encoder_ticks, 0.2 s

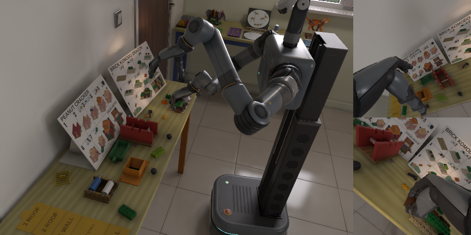R joints 27 37 -60 117 6 -83 74, 507 -56 57, 1 0 -100, 100 -5 1, 23, tips 17 27 123, 25 64 124, 6 68 125, -13 41 57. L joints 51 74 -17 124 72 -98 51, 543 247 423, 0 0 -100, -100 0 0, 96, tips 17 13 122, 29 -106 123, 6 -107 125, -18 -107 121. Torso joints 656. Camera 424 1286 977, 5 -81 -59, -99 -12 7
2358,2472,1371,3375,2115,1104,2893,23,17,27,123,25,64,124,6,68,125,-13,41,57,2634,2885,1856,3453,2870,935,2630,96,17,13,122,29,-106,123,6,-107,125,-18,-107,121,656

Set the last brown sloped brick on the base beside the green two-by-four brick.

2362,2531,1397,3426,2188,1165,2797,8,19,53,114,24,53,120,6,53,119,-13,42,57,2634,2885,1856,3453,2870,935,2630,96,17,13,122,29,-106,123,6,-107,125,-18,-107,121,656
